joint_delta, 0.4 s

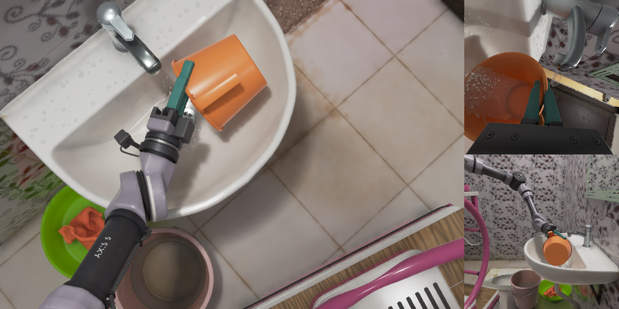R joints 40 102 -44 85 -91 43 -117, 204 -778 753, -68 -72 -15, 11 -30 95, 7. Camera 257 -504 1547, -7 -13 -99, -90 45 0

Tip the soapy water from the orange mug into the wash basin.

R492511493496491502475493
